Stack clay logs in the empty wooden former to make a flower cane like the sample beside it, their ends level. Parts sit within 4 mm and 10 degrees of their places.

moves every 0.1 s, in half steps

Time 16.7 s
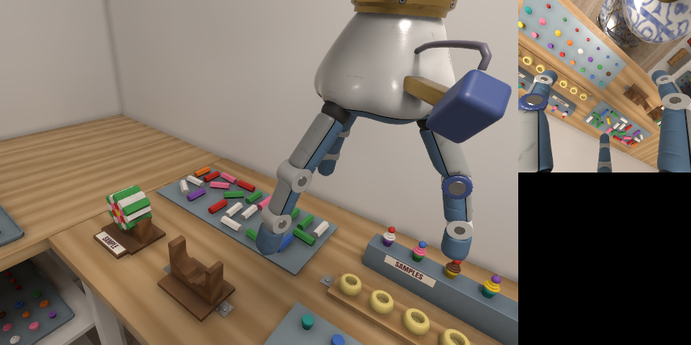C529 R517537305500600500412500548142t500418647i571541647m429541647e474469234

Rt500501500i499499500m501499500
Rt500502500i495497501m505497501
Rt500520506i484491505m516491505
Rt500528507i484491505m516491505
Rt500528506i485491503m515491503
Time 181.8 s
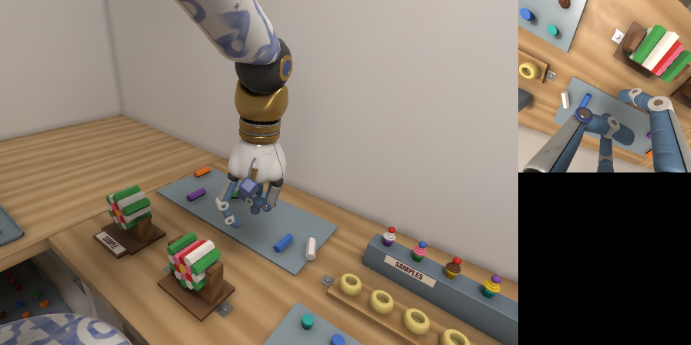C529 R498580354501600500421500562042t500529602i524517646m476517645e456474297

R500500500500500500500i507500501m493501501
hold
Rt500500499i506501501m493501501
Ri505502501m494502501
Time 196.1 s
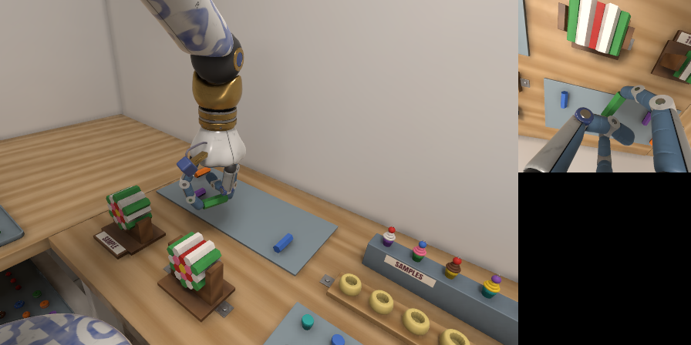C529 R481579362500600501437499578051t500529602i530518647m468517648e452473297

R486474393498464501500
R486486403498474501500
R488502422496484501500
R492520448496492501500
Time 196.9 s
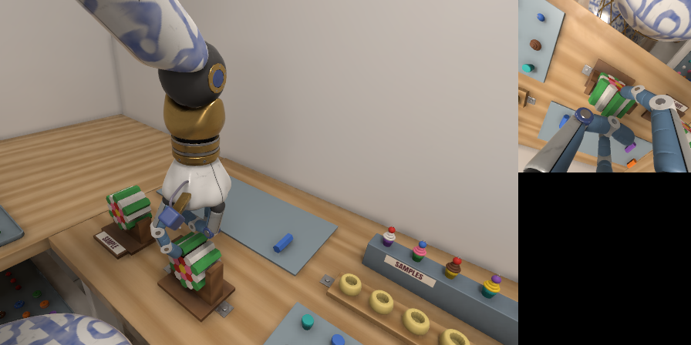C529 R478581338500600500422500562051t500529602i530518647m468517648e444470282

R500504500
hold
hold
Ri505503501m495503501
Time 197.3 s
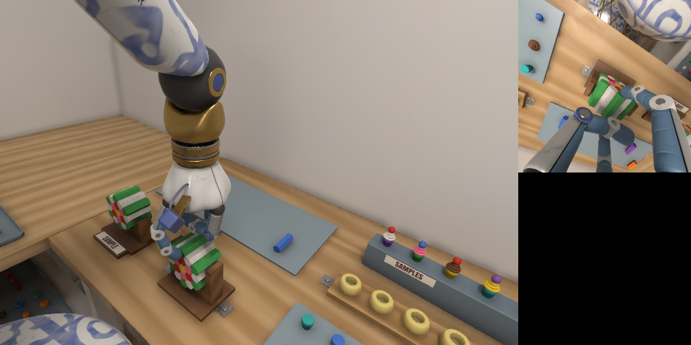C529 R478582338500600500422500562051t500529602i530518647m468518648e444470282

Ri506503501m494503501
Ri506503501m494503501
Ri506503501m494504501
Ri506503500m494504500
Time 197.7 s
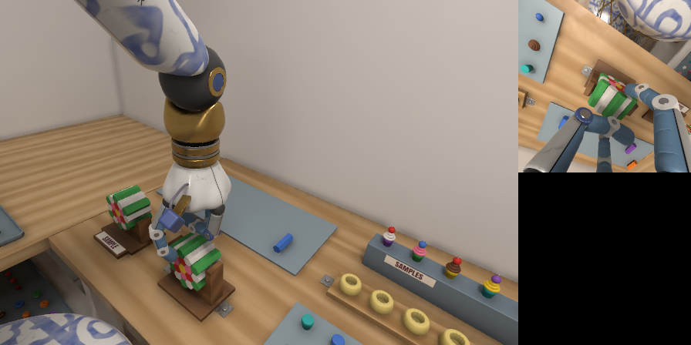C529 R478582338500600500422500562061t500529602i537522649m461521649e444470282

Ri506503500m494504500
Ri506503500m494504500
Ri506504500m495504500
Ri506504500m495503500
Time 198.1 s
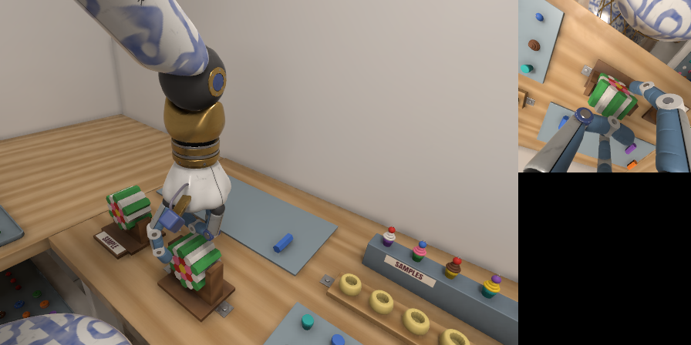C529 R478582338500600500422500562072t500529602i544525649m455526649e444470282

Ri506503500m496503499
Ri505503499m496502499
Ri505503499m496502499
R500496500i504503499m496502499
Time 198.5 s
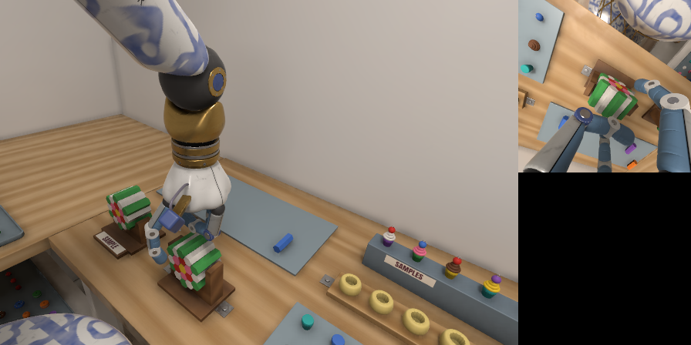C529 R478582338500600500422500562080t500529602i550529648m451528648e444470282

R500482500i505503499m496502499
R500462500i505502499m496503499
R500436500m496502499
R500414500m497502499
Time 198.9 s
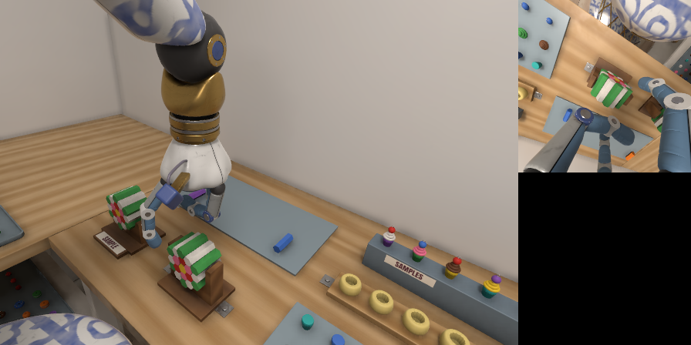C529 R478572338500600500422500562086t500529602i554531647m446531647e441469278

R500406500t500499499
R502408499
R502426499t500499501
R500448500t500499500
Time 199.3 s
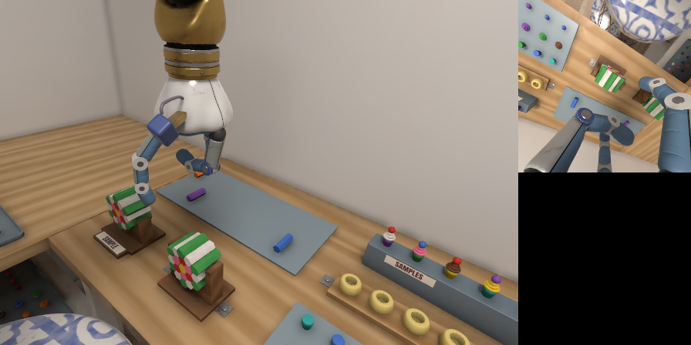C529 R478554338500600501422500562087t500528602i555531647m445532647e436469271

R501472502t500499500
hold
Rt500500499
Rt500500498
hold
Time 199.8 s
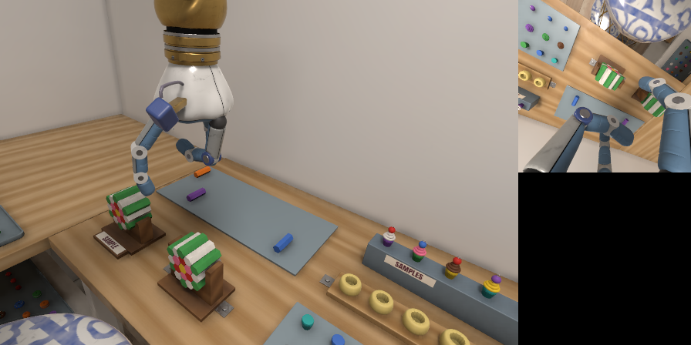C529 R478552339500600500422500562087t500527600i555531647m445532647e436469271

Rt500500498
Rt500499500
hold
hold
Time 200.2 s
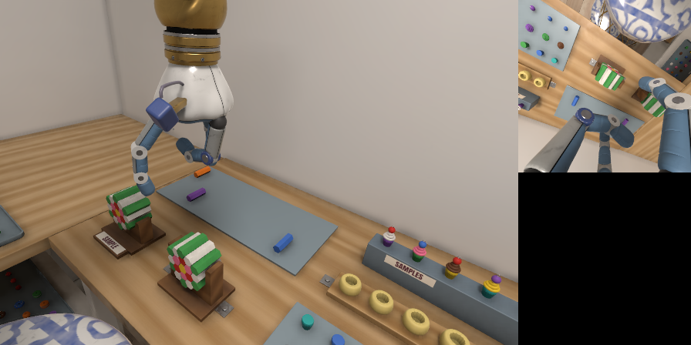C529 R478552339500600500422500562086t500526599i555531647m445532647e436469271

Rt500499500
Rt500500499
hold
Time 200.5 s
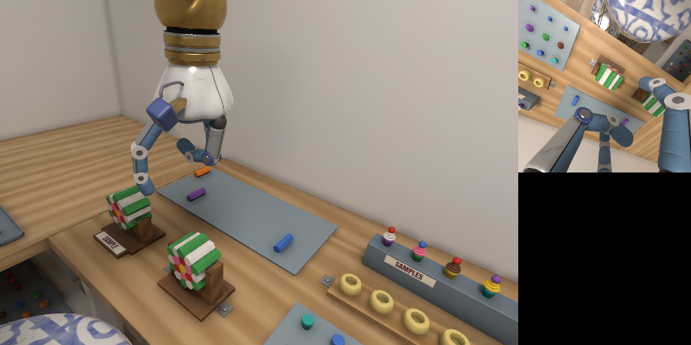C529 R478552339500600500422500562086t500526599i555531647m445532647e436469271

Rt500500498
hold
Rt500500498
hold
hold
Rt500501501
hold
hold
Rt500499500
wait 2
Rt500499499
hold
Rt500500499
hold
Rt500501500
hold
Rt500501501
Rt500501502
Rt500501501
Rt500499499
Rt500499500
done
